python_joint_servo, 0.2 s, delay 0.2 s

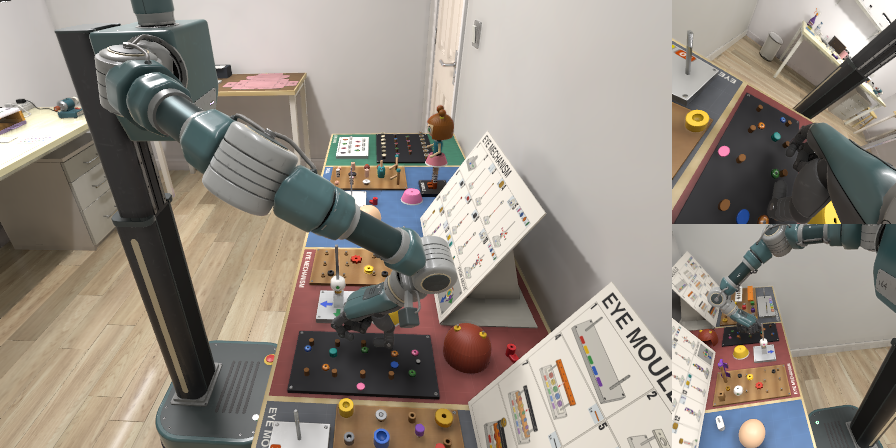R joints 78 42 -120 61 -61 87 23, 462 -321 18, -2 0 -100, -97 22 2, 22, tips 16 21 106, 17 72 108, 7 44 74, -10 40 66, -21 40 59. Torso joints 755. Base. Camera 473 -872 615, -8 85 -52, 100 8 -4
arm.servo_j([1.362, 0.742, -2.087, 1.060, -1.060, 1.521, 0.406])
arm.gripper.move(0.022)
arm.move_thumb(0.016, 0.021, 0.106)
arm.move_index(0.017, 0.072, 0.108)
arm.move_middle(0.007, 0.044, 0.074)
arm.move_ring(-0.010, 0.040, 0.066)
arm.move_little(-0.021, 0.040, 0.059)
torso.move(0.755)
base.move(0.000, 0.000, 0.000)

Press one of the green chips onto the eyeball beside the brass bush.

arm.servo_j([1.355, 0.742, -2.089, 1.063, -1.075, 1.502, 0.388])
arm.gripper.move(0.018)
arm.move_thumb(0.017, 0.025, 0.107)
arm.move_index(0.018, 0.068, 0.108)
arm.move_middle(0.007, 0.044, 0.073)
arm.move_ring(-0.010, 0.041, 0.066)
